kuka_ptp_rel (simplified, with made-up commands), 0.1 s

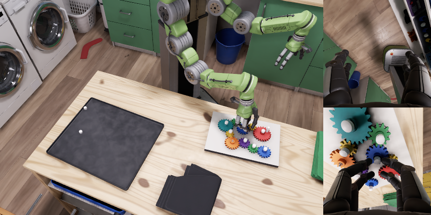R joints -9 15 23 85 128 138 37, 591 -117 65, 25 4 -97, -16 99 0, 20, tips 18 -18 146, 18 18 146, -18 15 146, -18 -14 145. L joints 26 -35 89 63 71 -161 136, 397 350 97, 0 0 -100, 0 -100 0, 126, tips 18 74 147, 18 -74 147, -18 -74 147, -18 74 147. Torso joints 641. Base. Camera 1037 -808 1148, -55 30 -78, 52 85 -4

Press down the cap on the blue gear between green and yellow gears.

R: PTP_REL {A1 0.05, A2 0.04, A3 0.33, A4 -0.10, A5 -0.36, A6 0.51, A7 -0.42}
R: GRIP(20.8)
